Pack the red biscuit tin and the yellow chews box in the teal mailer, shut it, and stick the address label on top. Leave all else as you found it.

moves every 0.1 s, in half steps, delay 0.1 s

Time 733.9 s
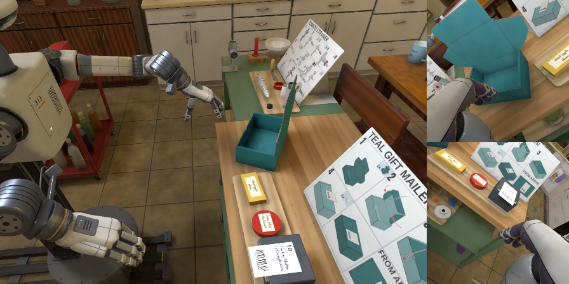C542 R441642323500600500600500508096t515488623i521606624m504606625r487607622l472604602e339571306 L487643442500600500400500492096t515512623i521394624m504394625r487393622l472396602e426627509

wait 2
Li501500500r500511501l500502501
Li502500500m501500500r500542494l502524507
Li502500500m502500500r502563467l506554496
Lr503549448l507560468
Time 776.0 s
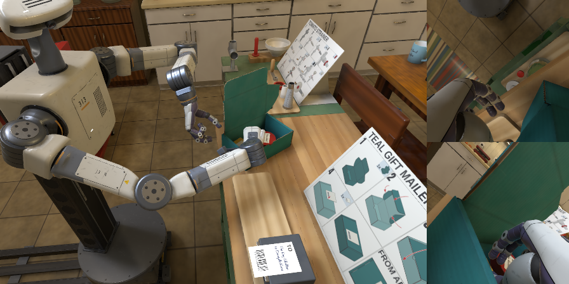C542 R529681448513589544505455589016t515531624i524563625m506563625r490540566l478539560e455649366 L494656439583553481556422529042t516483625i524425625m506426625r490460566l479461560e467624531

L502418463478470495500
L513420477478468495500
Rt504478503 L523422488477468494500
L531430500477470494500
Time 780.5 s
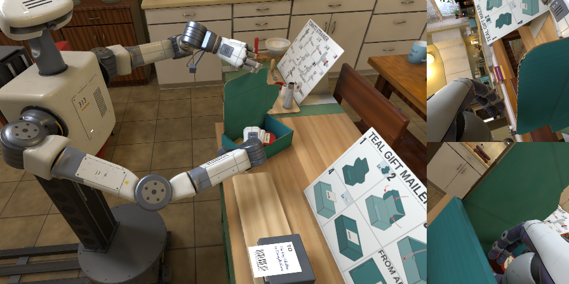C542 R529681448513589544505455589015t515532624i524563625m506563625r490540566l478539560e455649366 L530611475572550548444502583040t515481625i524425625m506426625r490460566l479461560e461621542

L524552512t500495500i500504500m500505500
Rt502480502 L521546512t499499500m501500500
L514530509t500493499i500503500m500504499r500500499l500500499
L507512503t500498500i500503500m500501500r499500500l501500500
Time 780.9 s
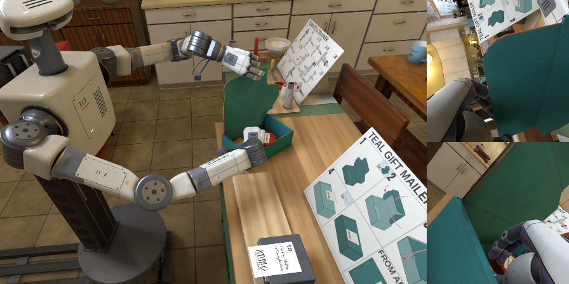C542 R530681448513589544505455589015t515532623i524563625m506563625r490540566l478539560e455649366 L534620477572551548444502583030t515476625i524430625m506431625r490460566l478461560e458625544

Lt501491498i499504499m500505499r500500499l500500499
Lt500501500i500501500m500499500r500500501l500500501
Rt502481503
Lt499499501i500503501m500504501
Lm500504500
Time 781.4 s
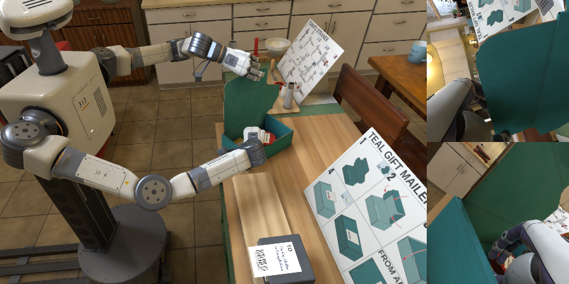C542 R529681448513589544505455589015t515532623i524563625m506563625r490540566l478539560e455649366 L534621477572551548444502583024t516472624i524433625m506433625r490460566l478461560e458626544

Lt500496500i500505500m500505500
Lt500495500i500506500m500505500
Rt501481503 Lt500495500i500506500m500505500
Lt500496500i500506500m500505500
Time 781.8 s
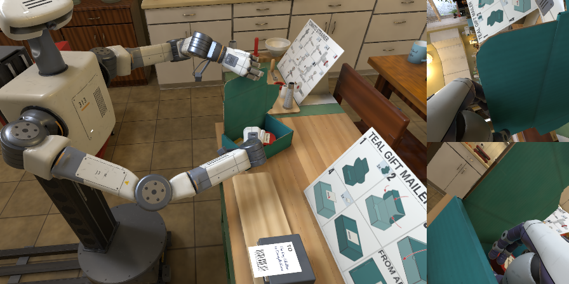C542 R529681448513589544505455589015t515532624i524563625m506563625r490540566l478539560e455649366 L534621477572550548444502583014t515468624i524439626m506439625r490460566l478461560e458626544

Lt500495500i500506500m500505500
Lt500495500i500506500m500505500
Lt500495500i500505500m500505500
Lt500498499i500503499m500501499
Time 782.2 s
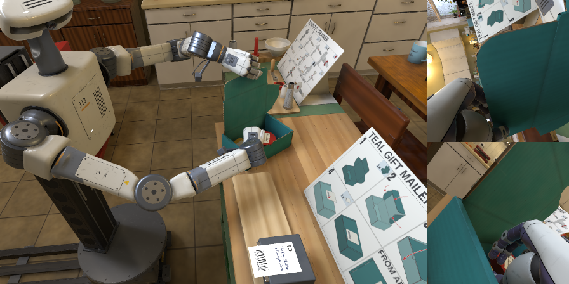C542 R529681448513589544505455589015t515532624i524563625m506563625r490540566l478539560e455649366 L534621477572550548444502583001t515462625i524446626m506445626r490460566l478461560e458626544

L504504501t501488495i498507497m500504497r500500498l501500498
Lt502478490i497511494m499509494r500500497
Lt504470486i497512494m499511494r500500497l501500497
Lt504472487i497513493r500500497
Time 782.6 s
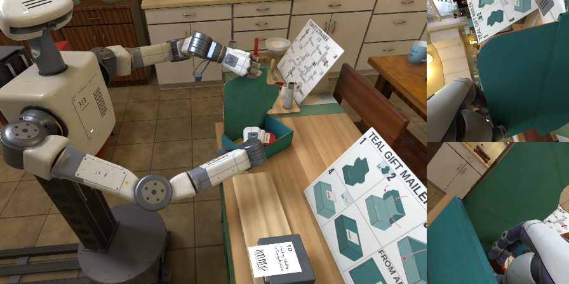C542 R529681448513589544505455589015t515532624i524563625m506563625r490540566l478539560e455649366 L534621477572550548444502583000t515461624i523448626m506448624r490460565l479461559e458626544

L505502497508500506500r500500497l500500497
L509504492520500516500m499511494r500500497
L512506489529500521500i495514494r500500497l500500498
L509508489534500525500m499510495r500499497l500499498
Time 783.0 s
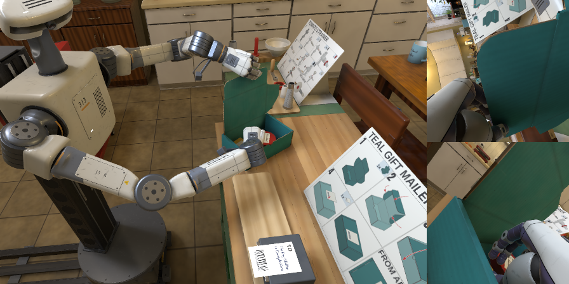C542 R529681448513589544505455589015t515532624i524563625m506563625r490540566l478539560e455649366 L534621477570551551444494583000t516460624i525448626m507448624r490460561l479460555e460624542

L508512494534500525500
Rt501481503 L505514497534500525500i497516493r500499498l500499498
L504520498534500525500
L506526499535500526500
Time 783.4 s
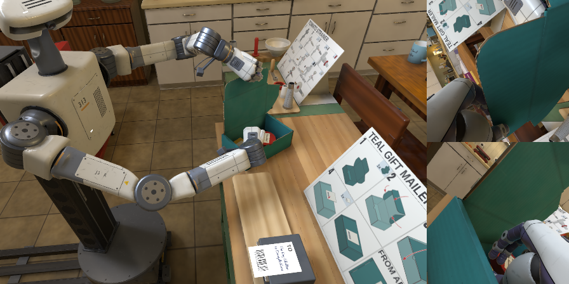C542 R529681448513589544505455589015t515532624i524563625m506563625r490540566l478539560e455649366 L535621476562547562447467578000t516461624i522447626m508449624r490459558l478459553e466618534

L504530501535500526500t503471487m498507496r499499499l500499499
L503536503535498526500
L502542507534498528500
L501544508534500528500t504469486i498513494m499505498r500498499
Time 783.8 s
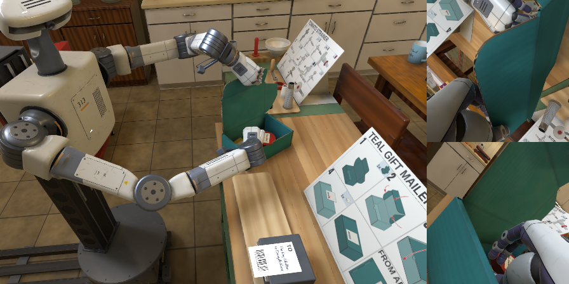C542 R529681448513589544505455589015t514532624i524563625m506563625r490540566l478539560e455649366 L534623476555540573454441567000t515463625i522448625m507452623r490458557l478458552e470614527

L500542510534500528500
Re496506502 L498542512535500526500e510488475
L498544512534500525500e509476476
L497546513534500525500t506470486m499508496e506462479
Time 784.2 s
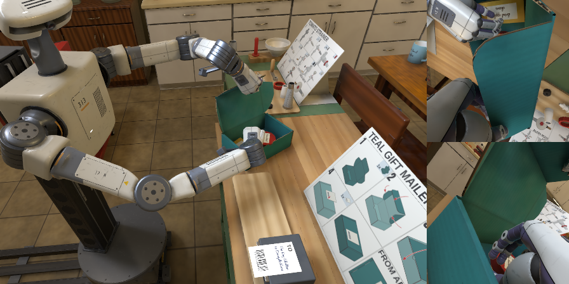C542 R529681448513589544505455589015t514532624i524563625m506563625r490540566l478539560e455649366 L533629478549530582466420549000t513462624i521449625m507450624r490457556l478458551e473613521

Rt501481502 L495548516534498525500e504464483
L495550519534498525500e504466480
L495552519533500527500e506470474
L492554519531500525500e506470471
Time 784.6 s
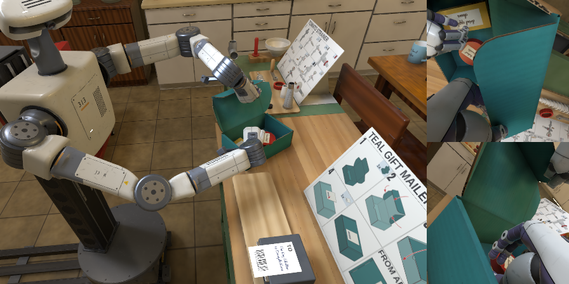C542 R529681448513589544505455589015t515532624i524563625m506563625r490540566l478539560e455649366 L531637481545516588480406527000t514462624i521449625m507449624r490457556l478458551e474605516

L492554519532500524500e505474468
L492556522532498524500i499512495m498510495e508484462
L493546518526498519500e507488467
L500526510512500510500
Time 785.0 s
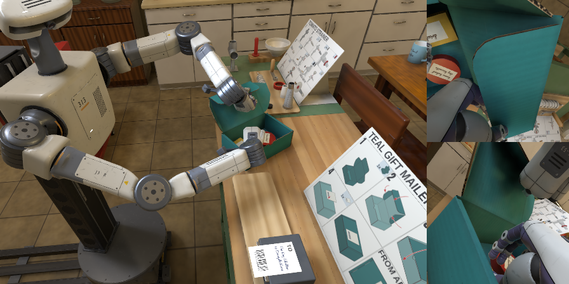C542 R529681448513589544505455589015t515532624i524563625m506563625r490540566l478539560e455649366 L528646484543502590497400504000t514461624i521449625m508449624r490457556l478458551e475600509

L508500499496500499500i499511495m497510494
R503524497499500502500 L514476489482500490500e494476508
L521460481474500484500e490466512
L523454475471500482500t506471486i496509496m500510495
